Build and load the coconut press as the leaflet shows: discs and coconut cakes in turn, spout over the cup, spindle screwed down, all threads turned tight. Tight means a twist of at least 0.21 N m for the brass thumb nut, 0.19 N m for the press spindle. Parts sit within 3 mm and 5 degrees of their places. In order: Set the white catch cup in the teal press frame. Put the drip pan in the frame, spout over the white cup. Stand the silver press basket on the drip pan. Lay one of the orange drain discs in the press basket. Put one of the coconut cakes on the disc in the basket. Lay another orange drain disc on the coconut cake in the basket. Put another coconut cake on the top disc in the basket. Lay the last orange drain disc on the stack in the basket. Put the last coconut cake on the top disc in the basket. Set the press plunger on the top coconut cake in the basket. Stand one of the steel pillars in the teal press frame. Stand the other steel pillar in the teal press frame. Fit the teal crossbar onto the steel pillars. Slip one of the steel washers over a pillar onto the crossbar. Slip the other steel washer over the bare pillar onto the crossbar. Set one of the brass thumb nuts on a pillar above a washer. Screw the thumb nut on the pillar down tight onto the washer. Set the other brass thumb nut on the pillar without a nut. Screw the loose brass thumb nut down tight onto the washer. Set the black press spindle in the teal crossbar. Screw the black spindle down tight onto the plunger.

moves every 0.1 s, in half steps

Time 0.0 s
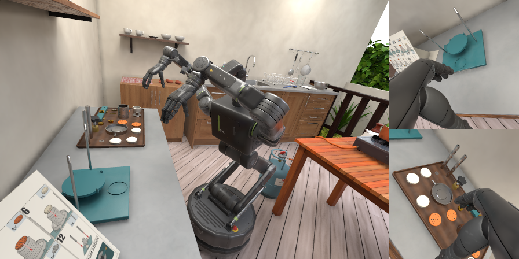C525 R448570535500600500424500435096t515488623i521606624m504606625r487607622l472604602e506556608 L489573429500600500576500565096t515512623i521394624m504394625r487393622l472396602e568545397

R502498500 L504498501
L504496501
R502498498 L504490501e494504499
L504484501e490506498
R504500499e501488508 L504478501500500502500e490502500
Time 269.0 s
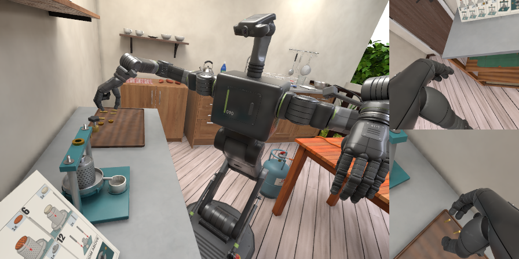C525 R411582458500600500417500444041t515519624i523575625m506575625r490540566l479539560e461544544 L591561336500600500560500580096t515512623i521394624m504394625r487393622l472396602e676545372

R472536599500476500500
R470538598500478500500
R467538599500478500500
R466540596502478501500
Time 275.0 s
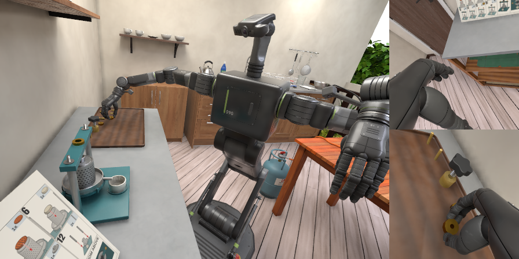C525 R384622521500600500438500421022t515527624i524563626m506564625r490541557l478541552e470552552 L591561336500600500560500580096t515512623i521394624m504394625r487393622l472396602e676545372

R540442426500484500500t502514496i499492497r499501499
R543444412500480500500r499501499
R546446406498478499500i499492498
R545450402499476497500
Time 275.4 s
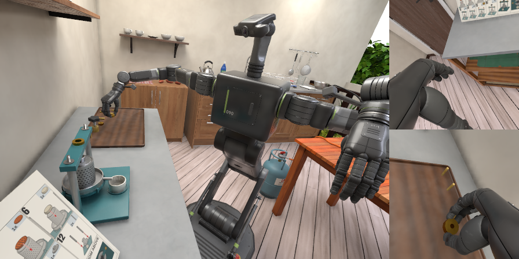C525 R394610502500600499451499413022t515527624i524563625m506564625r490542556l478542551e473549554 L591561336500600500560500580096t515512623i521394624m504394625r487393622l472396602e676545372

R544452401499476497500
R541454398500476500500e485500489
R540456400500476500500
R539456397498474499500
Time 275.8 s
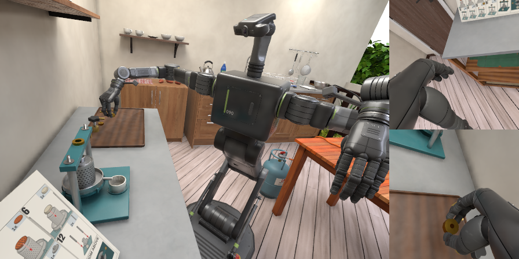C525 R402601484500600500465500406022t515527624i524563626m506564625r490542556l478542551e470548552 L591561336500600500560500580096t515512623i521394624m504394625r487393622l472396602e676545372

R537458396499474497500
R535458395499474497500
R533460395498476499500
R533462397500476500500
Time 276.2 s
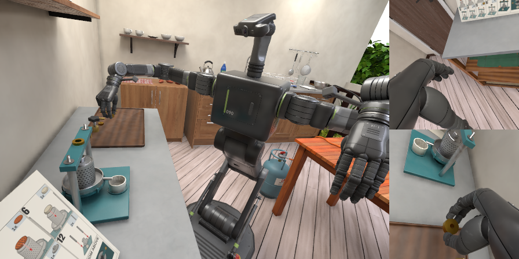C525 R410593462501600499483499401022t515527624i524563626m506564625r490542556l478542551e461547544 L591561336500600500560500580096t515512623i521394624m504394625r487393622l472396602e676545372

R531460396500476500500
R530462393498478499500
R529462391498478499500
R527462390498480499500
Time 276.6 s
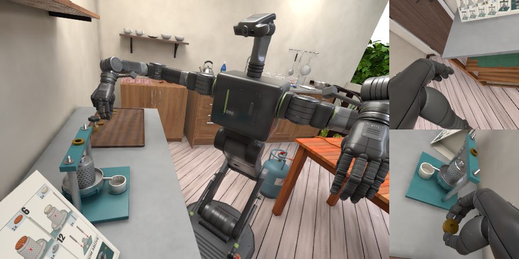C525 R417584437501600499502499400022t515527624i524563626m506564625r490542556l478542551e450546531 L591561336500600500560500580096t515512623i521394624m504394625r487393622l472396602e676545372

R526462392500482500500
R523464393500488500500
R522466390e465482412
R521466392t502513497i498491497r500501500
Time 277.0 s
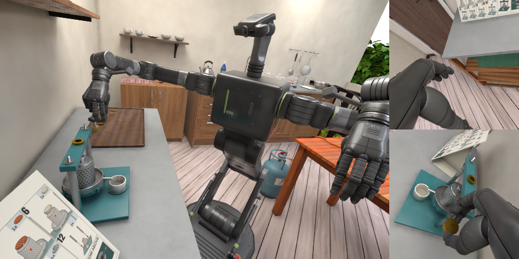C525 R421578417502600499509499400022t515527624i524563626m506564625r490542556l478542551e442544512 L591561336500600500560500580096t515512623i521394624m504394625r487393622l472396602e676545372

R520464391
R518468390
R516470390
R515472391
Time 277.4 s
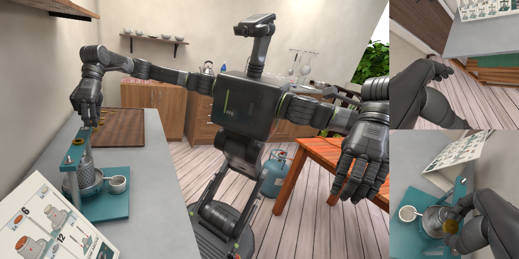C525 R426571391502600499509499400022t515527624i524562626m506564625r490543556l478542551e438540491 L591561336500600500560500580096t515512623i521394624m504394625r487393622l472396602e676545372

R514472389e506472392
R511474390
R508476388
R506486392
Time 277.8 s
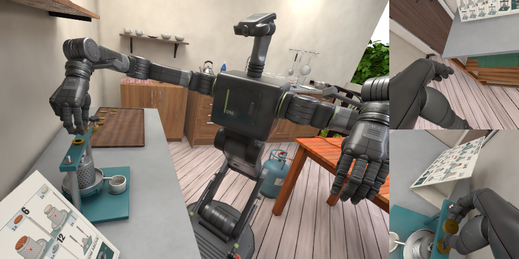C525 R428566367502600499509499400022t515527624i524562626m506564625r490543556l478542551e441535467 L591561336500600500560500580096t515512623i521394624m504394625r487393622l472396602e676544373

R502494397
R500508418
R500522444
R498526473
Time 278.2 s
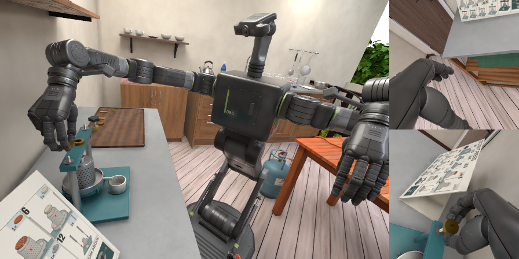C525 R429569351502600500509500400022t515527624i524562626m506564625r490543556l478542551e449535447 L591562335500600500560500580096t515512623i521394624m504394625r487393622l472396602e676544373

R496522494
R497514503
hold
hold
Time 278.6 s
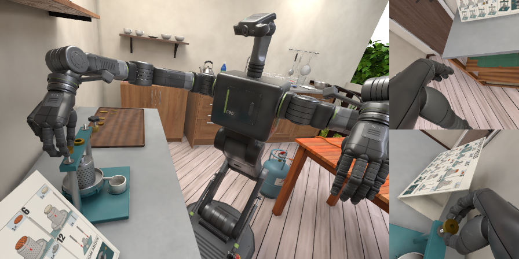C525 R428571351502600499509499400022t515527624i524562626m506564625r490543556l478542551e450537446 L591561335500600500560500580096t515512623i521394624m504394625r487393622l472396602e676544373

hold
hold
hold
R499498508
hold
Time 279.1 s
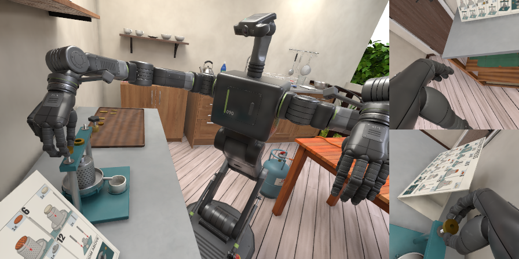C525 R428571351502600499509499400022t515527624i524562626m506564625r490543556l478542551e449537446 L591561335500600500560500580096t515512623i521394624m504394625r487393622l472396602e676544373

hold
R500496504
hold
hold
R499498502501500498500
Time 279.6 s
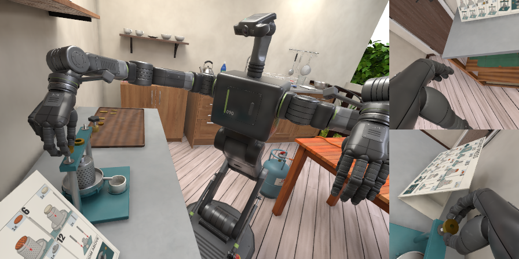C525 R428571351502600499509499400022t515527624i524562626m506564625r490543556l478542551e449537447 L591561335500600500560500580096t515512623i521394624m504394625r487393622l472396602e676544373

R499500502
R501502503499500497500
R498502504499500497500t503513497i498491497m500496499
hold
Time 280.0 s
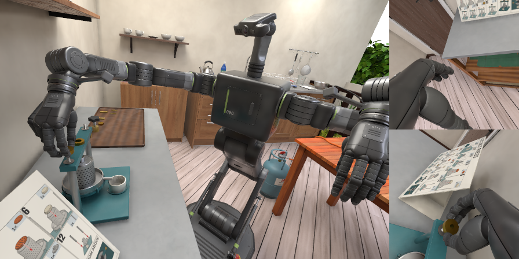C525 R428572351503600499509499400022t515527624i524562625m506564625r490543556l478542551e449538447 L591561335500600500560500580096t515512623i521394624m504394625r487393622l472396602e676545373

hold
hold
hold
R502498501
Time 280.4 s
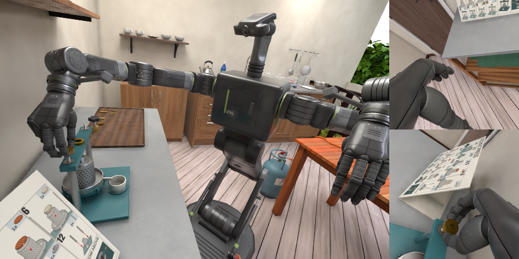C525 R428572351503600499509499400022t516526624i523563625m506564625r490543556l478542551e449538446 L591561335500600500560500580096t515512623i521394624m504394625r487393622l472396602e676544373

hold
R501500503
R500502504
R500504504
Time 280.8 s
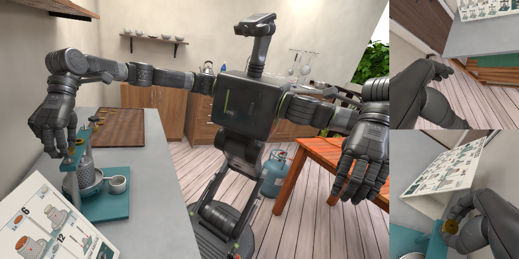C525 R428573351503600499509499400022t516526624i523563625m506564625r490543556l478542551e449538446 L591561335500600500560500580096t515512623i521394624m504394625r487393622l472396602e676544373

R499504502t501513497
R499504502
hold
hold
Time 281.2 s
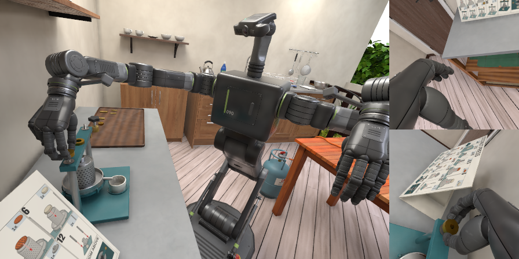C525 R428574351503600499509499400022t515526624i523562625m506564625r490543556l478542551e449539446 L591561335500600500560500580096t515512623i521394624m504394625r487393622l472396602e676545373

hold
R500502504
R500508504
R499510502
R499508502500504500500
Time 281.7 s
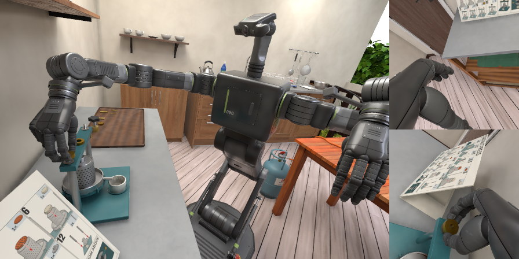C525 R428575351503600499509499400022t515526624i523562625m506564625r490543556l478542551e449540447 L591561335500600500560500580096t515512623i521394624m504394625r487393622l472396602e676545373

R499502502503534499500e491484520
R498500504503568499500
R500498504503584499500
R500498504502586501500
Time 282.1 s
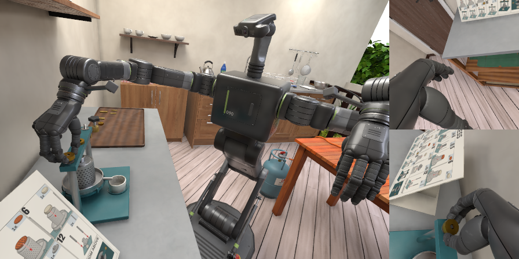C525 R428576351504600500470501405022t514526624i523562625m506564625r490543556l478542551e447535451 L591561335500600500560500580096t515512623i521394624m504394625r487393622l472396602e676545372

R498498504503588499500
R498498504503592499500e527462468
R500498504503594499500
R500498504503592499500
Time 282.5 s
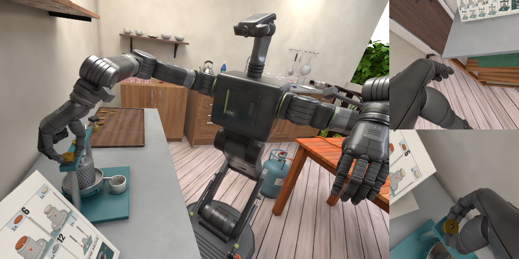C525 R428576351504600499418502442022t514527624i523562625m506564625r490543556l478542551e451528446 L591561335500600500560500580096t515512623i521394624m504394625r487393622l472396602e676545372

R500498504503592499500
R500498504504590500500e565496417
R502498505504562500500
hold
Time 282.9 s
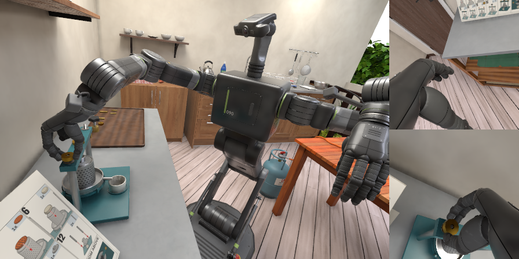C525 R428576351503600499400503497022t515527624i523563625m506564625r490543556l478542551e462527432 L591562335500600500560500580096t515512623i521394624m504394625r487393622l472396602e676545372

hold
hold
Rt501511497i499492497m500497499
Rt500505499i500497499m500499500
Rt499500500i499500500m500501500
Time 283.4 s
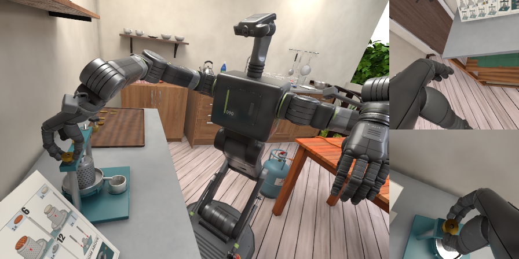C525 R428576352503600499400503499022t515527624i524563625m506564625r490543556l478542551e463527432 L591561335500600500560500580096t515512623i521394624m504394625r487393622l472396602e676545372

R501498503t500499500i499501500m500501500
Rt500498500i499501500m500502500
R501500503498500499500t500498500i500502500m500502500
Rt500496500i500504500m500505500
Rt500496500i500509500m500506500r500500503l500499501
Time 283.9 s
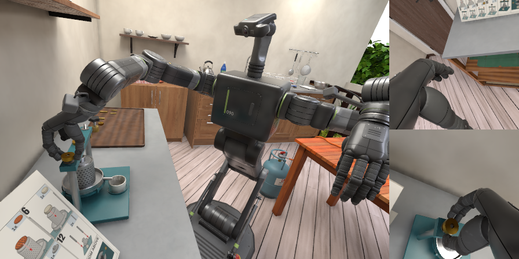C525 R428576352503600499400503499029t515523624i523567626m506568625r490543556l478542551e463527432 L591561335500600500560500580096t515512623i521394624m504394625r487393622l472396602e676545372

Ri500507500r500498506l501498505
Rr500499504l500498504
R498498504i501500500r500498505l501499506
R492498518501498503500r500499504
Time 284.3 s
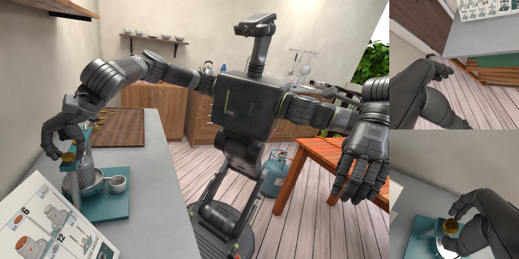C525 R428576352503600499400503499038t515521624i523574626m506573625r490541561l478539556e463527432 L591561335500600500560500580096t515512623i521394624m504394625r487393622l472396602e676545372

R484498532502494505500r500498503l501500504
R481496505502494505500r500500502
R485496459501494503500r500500502
R512500444500492500500
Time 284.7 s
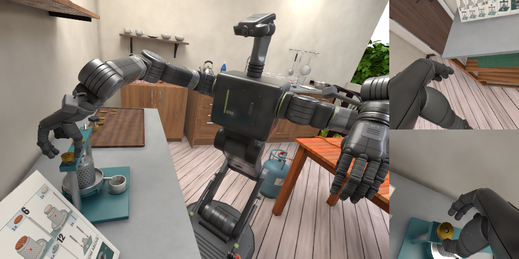C525 R425576351500600500400500495043t510515625i524573626m506573625r490540565l479539560e463528431 L591561336500600500560500580096t515512623i521394624m504394625r487393622l472396602e676545372

R546500467500492500500t505506500
R548500516499492502500
R521496563497494501500e442468571
R482496573498494499500e446474573
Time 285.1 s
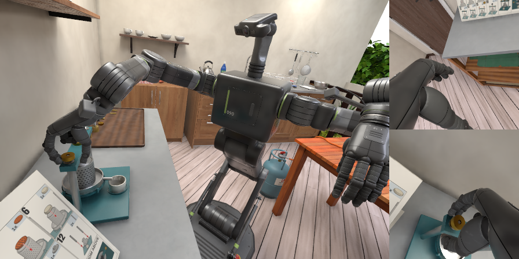C525 R432576351499600500401499489042t515521625i525574626m508581627r490540566l479539560e460526435 L591562335500600500560500580096t515512623i521394624m504394625r487393622l472396602e676545372

R450498542501494498500m498491498
R453500489501494498500i498495499m499497499
R477500441501492498500m500499500
R520502437500492500500m500501500
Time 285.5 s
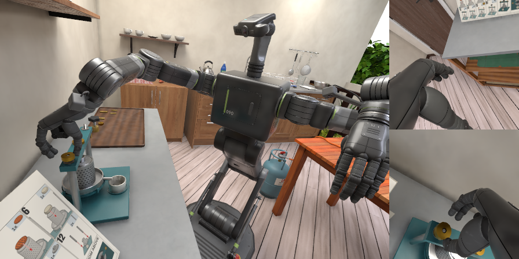C525 R424576354500600500401500485038t512519624i524573625m506572625r490540566l479539560e460528434 L591561336500600500560500580096t515512623i521394624m504394625r487393622l472396602e676545373

R554500469499492502500
R549500518499494502500t504505499i500501500
R516496565498494499500t501501500e452470569
R475498570501494498500
